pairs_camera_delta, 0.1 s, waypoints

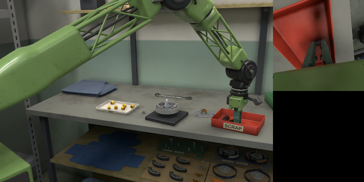R 424 147 1156, 4 95 29, -57 27 -78, 18. Base. Camera 511, -4 -95 -30

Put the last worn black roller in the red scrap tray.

position x=+0 y=+0 z=-1 grip=+3 | base forward=+0 left=+0 turn_left=+0.0
